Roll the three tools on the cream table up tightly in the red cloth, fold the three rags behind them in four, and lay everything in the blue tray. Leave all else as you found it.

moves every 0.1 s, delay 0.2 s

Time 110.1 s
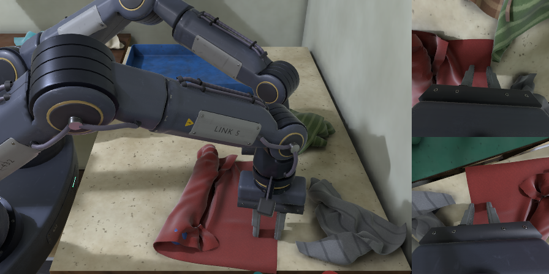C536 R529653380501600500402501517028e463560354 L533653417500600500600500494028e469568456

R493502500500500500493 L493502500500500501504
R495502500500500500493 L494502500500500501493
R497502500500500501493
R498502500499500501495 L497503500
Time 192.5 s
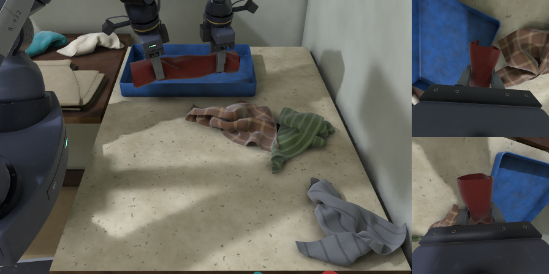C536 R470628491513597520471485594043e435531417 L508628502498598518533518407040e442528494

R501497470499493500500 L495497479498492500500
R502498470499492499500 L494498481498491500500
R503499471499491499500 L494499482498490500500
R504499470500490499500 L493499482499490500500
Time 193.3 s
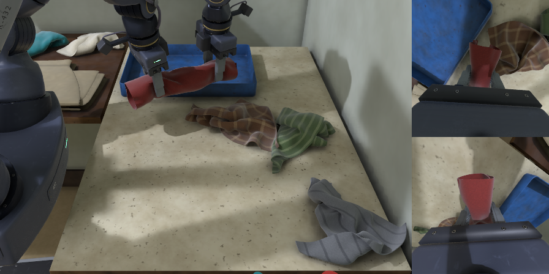C536 R471627468508598519448488584043e441522400 L505627486495599515556515418039e443526487

R506498470500491499500 L492500481499490500500
R506498471499491498500 L491500482499490500500
R506498471499490498500 L492500482498490500500
R506498472500490499500 L492499482498490500500
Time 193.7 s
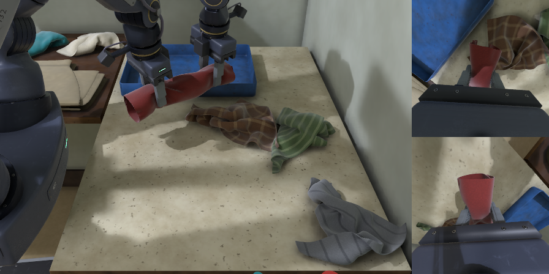C536 R472627456506598519436489576042e443519390 L503627479494599513567513427039e442524484

R505498473500492499500 L492500482498491500500
R504498482500495499500 L494500488499494500500
hold
hold
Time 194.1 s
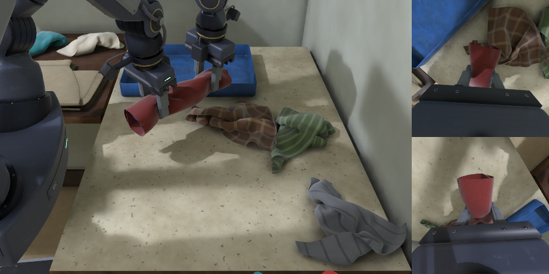C536 R473627446505598519427490567043e445517382 L501627473493599510575512435039e442523482

hold
R502498498 L497499499
R503498488500497499500 L496499493499496500500
R504498478500493499500 L494499486499492500500
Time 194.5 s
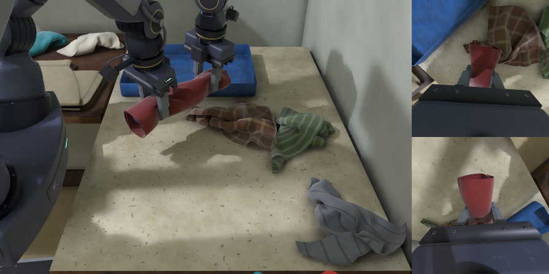C536 R473627445504598519426490567043e445517381 L501627473493599510576512436039e442523482

R505498472500491499500 L493500482499490500500
R505499470499491499500 L493500481499490499500
R507499469499490498500 L492502482499489499500
R508500468498490498500 L491503481499488499500
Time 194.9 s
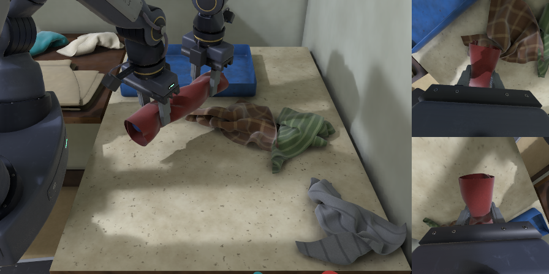C536 R475627434503598520418491556042e446517373 L499627464493600507584509446039e442522479

R509500468499490498500 L491504480500488500504
R510501468499489498500 L490504479500487499500
R511501469499489497500 L490504478500487499500
R511501469499489497500 L489504477499487499500
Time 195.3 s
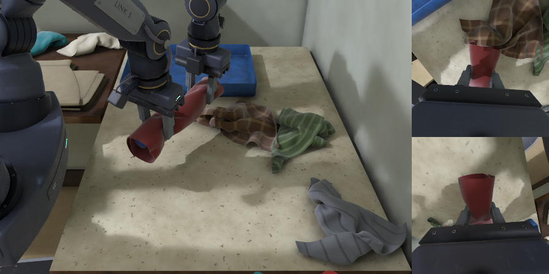C536 R477628424501598519411492545042e447517364 L497627456494600506590508458039e441522475

R511500470499489497500 L489504477499488500500
R511500471500489497500 L489504477499488500500
R512500471500489497500 L489504477499487499500
R512500471500489497500 L489504476499487499500e499498482
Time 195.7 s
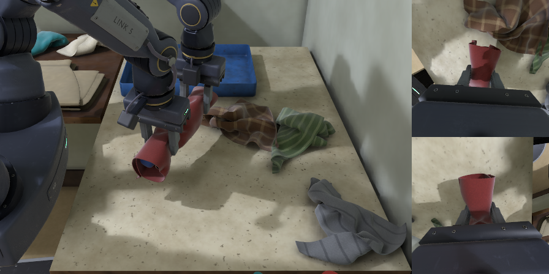C536 R480630411500598518405495530042e446517355 L494629447496600504596505472039e441521470

R512500471499489496500 L489504476499487499500
R512500471499489496500 L490504476500488500500
R512500471500489497500 L489504476499487500500
R512500471500489497500 L490504477499487499500
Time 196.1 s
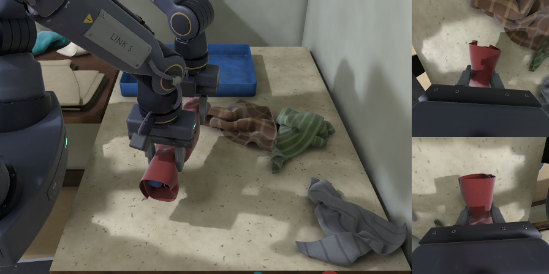C536 R483631399500598518401497515042e445518347 L492630436498600503599503487039e440520463

R512502473500490496500 L490505479499488499500
R511504475499491496500 L491508481500490499500
R510507480499494496500 L494511485500492498500
R511510484499496495500 L497514489500495498500
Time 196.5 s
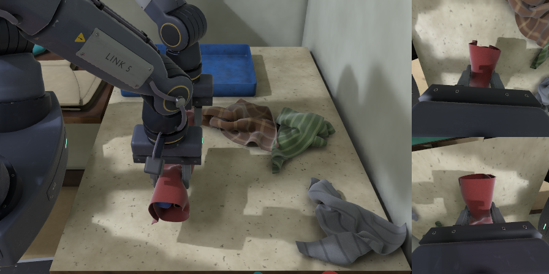C536 R486633388500598518400500501042e445519341 L489632427500600501600500502039e440520456

R511513488499498495500 L500517493500497498500
R512514491499499495500 L503518496500498497500
R513513494499500495500 L504517499500498497500
R514512496500500495500 L506516501500498497500
